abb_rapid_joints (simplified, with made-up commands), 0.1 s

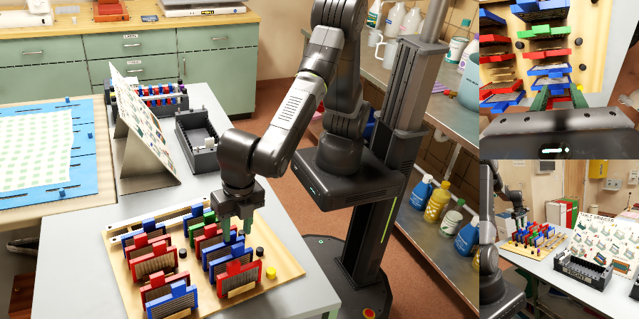R joints -41 41 77 0 62 122, 513 305 971, 0 0 -100, -99 -15 0, 42. Torso joints 467. Base. Camera 730 931 1630, -27 -78 -57, -95 31 3
MoveAbsJ [-40.8,40.8,76.6,0.1,62.4,121.9], v10, fine, tool0;
g_MoveTo 42.1;
Set_torso [467.3];
Set_base [0.0,0.0,0.0];

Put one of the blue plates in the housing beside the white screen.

MoveAbsJ [-41.9,42.3,74.6,0.3,62.7,123.0], v150, fine, tool0;
Set_base [0.1,-0.1,0.0];
